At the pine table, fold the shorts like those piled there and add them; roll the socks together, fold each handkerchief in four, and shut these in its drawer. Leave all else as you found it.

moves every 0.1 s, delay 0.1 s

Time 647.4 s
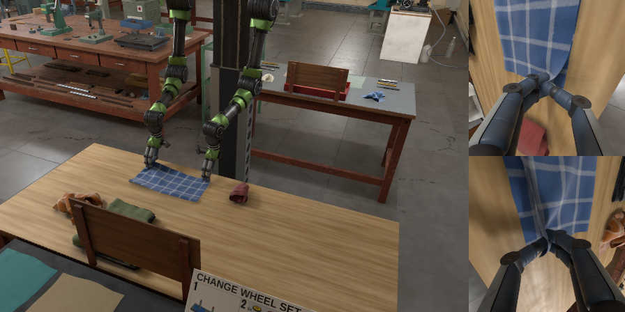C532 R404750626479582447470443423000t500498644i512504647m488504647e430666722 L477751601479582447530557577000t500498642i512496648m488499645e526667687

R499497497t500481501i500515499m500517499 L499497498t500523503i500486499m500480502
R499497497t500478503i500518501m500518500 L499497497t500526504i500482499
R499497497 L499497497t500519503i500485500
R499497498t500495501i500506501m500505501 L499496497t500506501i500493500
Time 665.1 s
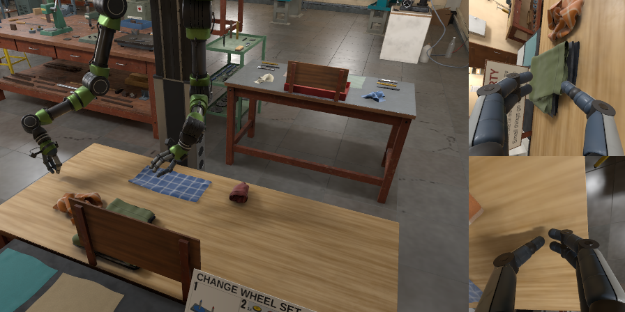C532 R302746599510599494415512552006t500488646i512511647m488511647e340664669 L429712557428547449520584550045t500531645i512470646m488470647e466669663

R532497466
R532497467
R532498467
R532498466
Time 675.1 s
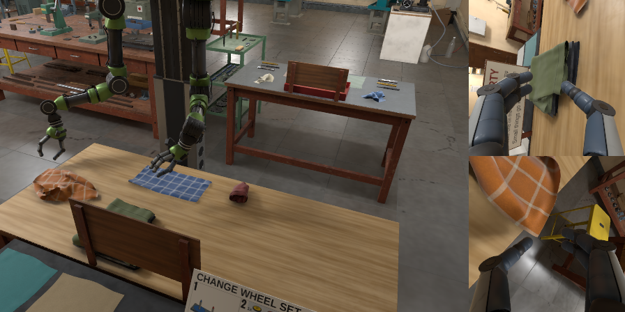C532 R281742627474573437427442463045t500469646i512530647m488531647e359669690 L429712557428547449520584550045t500531645i512470646m488470647e466669663

R498504510492483513500
R499505510493483513500
R499505509493483513500
R499505509493483513500
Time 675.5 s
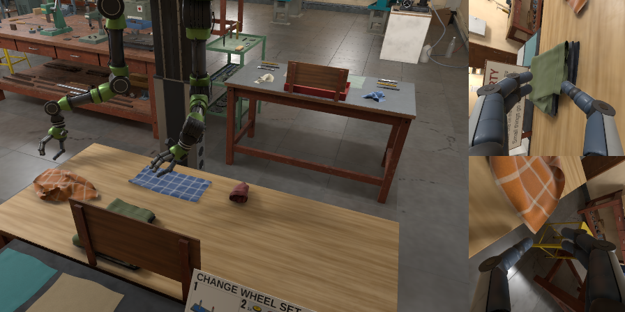C532 R280743630477563426446429455045t500469646i512530647m488531647e361669691 L429712557428547449520584550045t500531645i512470646m488470647e466669663

R499506509493483513500
R499507509493483513500
R499507509493483512500
R499507509493483512500
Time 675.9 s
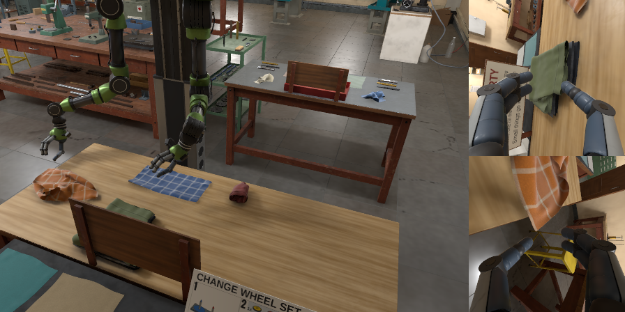C532 R280746633485554417467418453045t500469646i512530647m488531647e360669691 L429712557428547449520584550045t500531645i512470646m488470647e466669663

R499507508493484511500
R500507507494486510500
R500507506495488509500
R500506505496490509500
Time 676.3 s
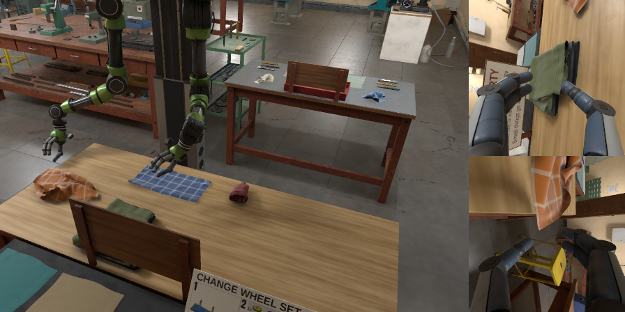C532 R280748635494546411486412455045t500469646i512530647m488531647e357669690 L429712557428547449520584550045t500531645i512470646m488470647e466669663

R500505505496491507500
R501504504497492506500
R501503504498494505500
R501502503498496503500
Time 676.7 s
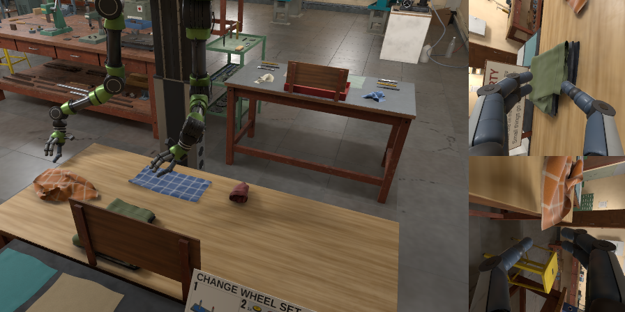C532 R280750636500542409498409458045t500469646i512530647m488531647e355669690 L429712557428547449520584550045t500531645i512470646m488470647e466669663

hold
R500500501499499501500
hold
hold
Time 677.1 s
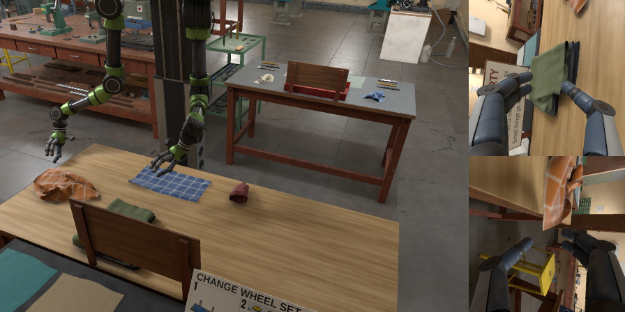C532 R280750637501541409500409459045t500469646i512530647m488531647e354669690 L429712557428547449520584550045t500531645i512470646m488470647e466669663

hold
R502502498
R502505495501501500500
R502508490502503500500
R502510486503504500500
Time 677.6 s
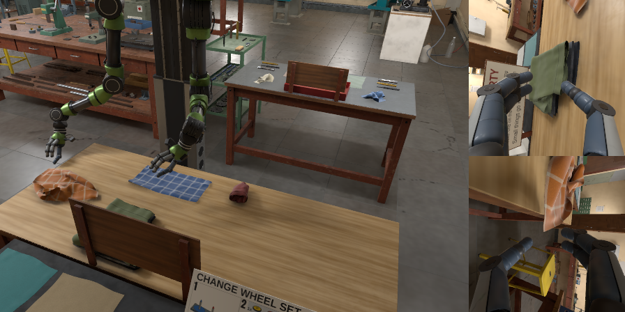C532 R280752635500542409500409458045t500469646i512530647m488531647e354669690 L429712557428547449520584550045t500531645i512470646m488470647e466669663

R503511482503504500500
R504509480503504500500
R503506478502503500500
R503504478
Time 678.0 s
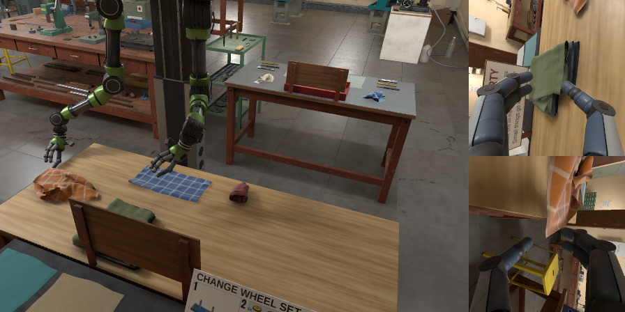C532 R281755628496545411497411455045t500469646i512530647m488531647e354669689 L429712557428547449520584550045t500531645i512470646m488470647e466669663

R502502478501501500500
R502501479
R501500482
R501499486
